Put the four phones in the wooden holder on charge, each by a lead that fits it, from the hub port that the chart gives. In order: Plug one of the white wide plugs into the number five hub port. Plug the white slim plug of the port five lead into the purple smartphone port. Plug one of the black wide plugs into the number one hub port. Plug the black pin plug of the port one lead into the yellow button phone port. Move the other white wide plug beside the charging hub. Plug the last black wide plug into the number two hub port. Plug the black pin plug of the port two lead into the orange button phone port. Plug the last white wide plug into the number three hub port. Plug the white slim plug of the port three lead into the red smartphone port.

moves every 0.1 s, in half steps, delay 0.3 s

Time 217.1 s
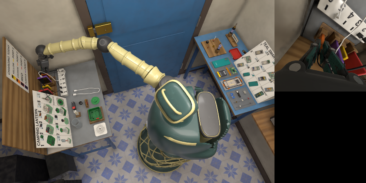C566 R299840455470594482552500414018e435769464

R503490500501498499500
R506474503506494497500
R510450507513488493500
R513430510518482490500
R514414511524474484500
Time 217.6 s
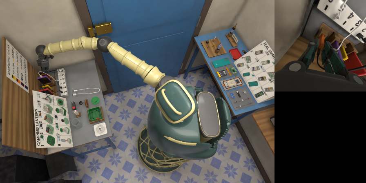C566 R300839456471594482553500415020e435768464

R514406514529468481500
R514404511533466479500
R514406511536464476500
R517410508538462475500
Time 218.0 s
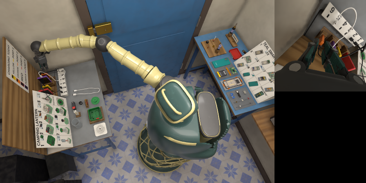C566 R302824458482598492566506425020e432759457

R523420505539462474500
R534428502539462474500
R544438498538460475500
R552454492538460475500
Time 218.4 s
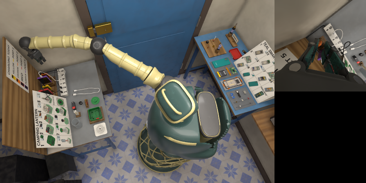C566 R306805461497599515585511448020e427750444

R558468489538460475500
R560482483536458476500
R563492480533456477500
R567502479533454477500
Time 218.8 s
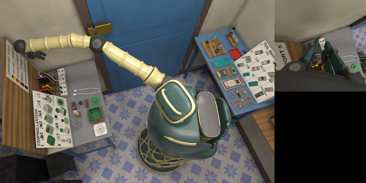C566 R314794461504592538596506473020e431741444

R566508474532452478500
R562518470529452481500
R561526467526452484500
R556536462524450487500
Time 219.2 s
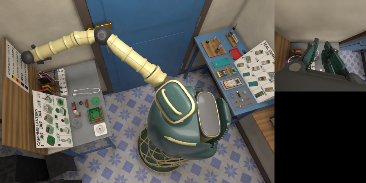C566 R327792457501578562600493506020e441728450

R550544459520448488500
R541552457517448491500
R536558454514446494500e528500535
R530562454508444497500
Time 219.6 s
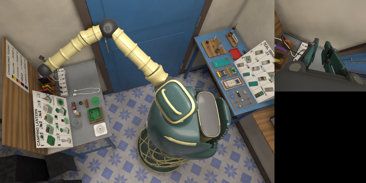C566 R341799449480563575587476542020e453718457

R527566457506444500500
R527568457500444503500
R529568455496444507510
R530568457492444512500
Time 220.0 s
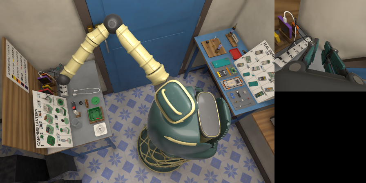C566 R348810440456557569566469568020e457718462

R532570458488446513500
R530574460483446515500
R530574460482448516500
R527578463479452519500
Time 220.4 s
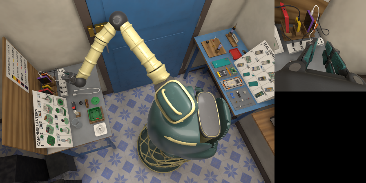C566 R355826430426554541531473591030e467728479

R522584466478456520500
R512584473479462519500
R504578482479468516500
R498564490483476512500
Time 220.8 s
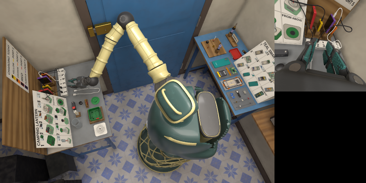C566 R361842421412547505499487599030e476751496

R494548497489484509500
R493530499494490506500
R493516502496496504500
R496506502
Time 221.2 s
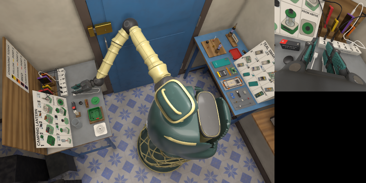C566 R362856417409538483480498598030e479768502

R499504501
R499500501
hold
hold
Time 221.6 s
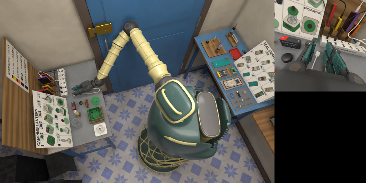C566 R361860417409534478476500597030e480774503

R496506499500506500497
R494514497500514500500
R491522495500520500500
R493528496500522500500
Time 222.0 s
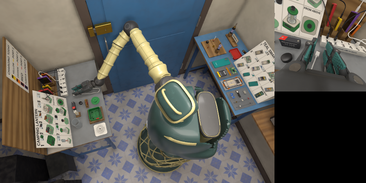C566 R360861417408534478477500597030e480774503

R494528497500516500500
R499524499
R499514499
R500508500
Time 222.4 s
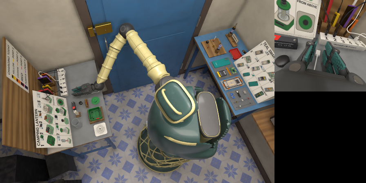C566 R359867416406534491491501600027e471775498

hold
hold
R500502497500500500473
hold
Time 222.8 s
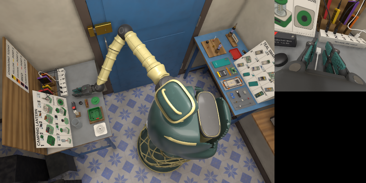C566 R358869416406534492492501600027e470777497

R500502497
hold
hold
hold
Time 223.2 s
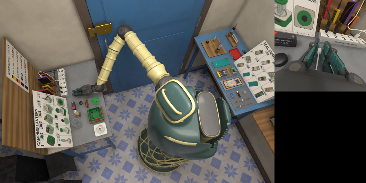C566 R358869416406533492492500600015e469777497

R500486500500506494500
R500468500498514490500
R499448499497522486500
R497438500492530479500
R492434503487538471500
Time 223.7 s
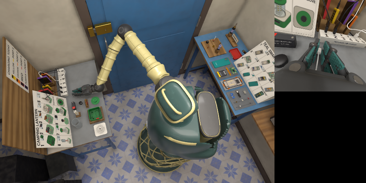C566 R358867416407536495495501600015e469776497

R486436509482542466500
R482442513479540464500
R476448519476538461500
R471454525472536460500
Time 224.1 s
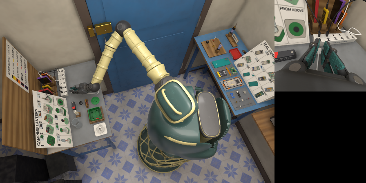C566 R357853418417554514522509597015e466760492

R467460526469534460500
R464468532468532458500
R461472535466532460500
R458480538464530460500
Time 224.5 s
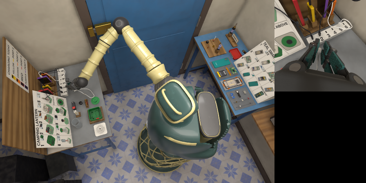C566 R352845422437575520547516587015e464749487

R459486541464530460500
R456490541462530461500
R456494541464530463500
R454500539464532463500
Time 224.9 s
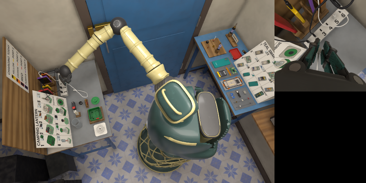C566 R342839431471595507573517566015e459747482

R450504538464532466500
R450508532468528470500
R454510525475524477500
R464510515484518482500
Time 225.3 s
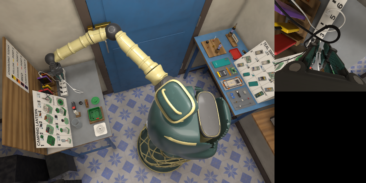C566 R334839439495599486588511546015e451753478

R475508506491512489500
R484506502494508494500
R493502502
R497500500
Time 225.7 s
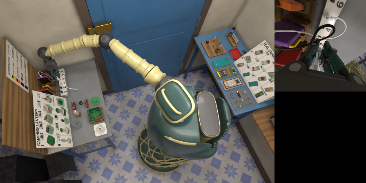C566 R324841444509594469595501530015e437766466

hold
hold
R500498500
R500498500
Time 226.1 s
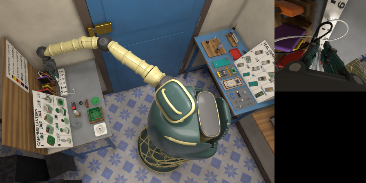C566 R323842444509594467596501528015e436767465

hold
hold
hold
hold
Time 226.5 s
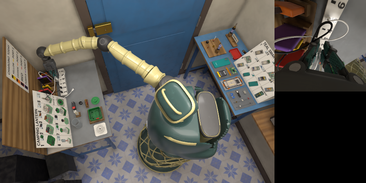C566 R323842445509594467596501528015e436767465

hold
hold
hold
hold
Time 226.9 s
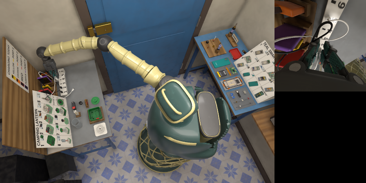C566 R323842444509594467596501528015e436767465

R501510499
R501522499
R501532499
R501534499
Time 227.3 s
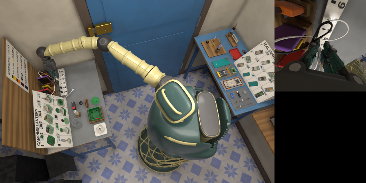C566 R323842444509594467596501528015e436767465

R500536497
R500534497
R501532499
R500526500
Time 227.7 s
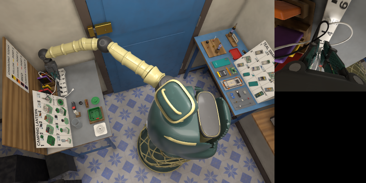C566 R323849444509594467596501528015e435770465

R500520500
R501514499
R501512499
R501512499
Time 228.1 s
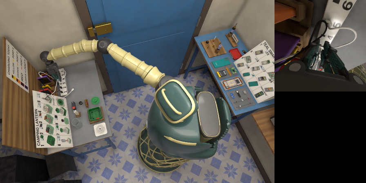C566 R323856444509594467596501528015e434774464

R501512499
R501510499
hold
hold
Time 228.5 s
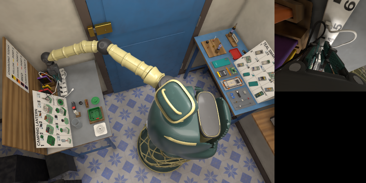C566 R323859444509594467596501528015e434775464

hold
hold
R500504497501500499500
hold
